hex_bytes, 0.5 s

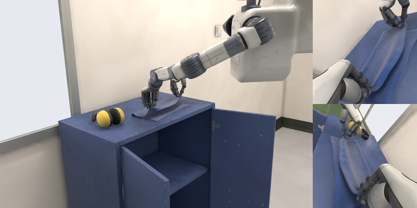R 104 470 1766, -7 99 -8, -96 -9 -27, 2, tips 17 30 124, 24 46 124, 5 48 126, -13 47 122, -28 48 110. L -32 471 1562, -3 100 9, 38 10 -92, 0, tips 13 -37 125, 20 -50 126, 4 -51 126, -12 -47 122, -28 -48 110. Camera 1435, -1 28 96, 100 3 0

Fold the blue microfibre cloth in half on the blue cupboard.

83981D805800800800FFF8008008008008008008008008008008008008008008007D58387F5800800800FFF800800800800800800800800800800800800800800800
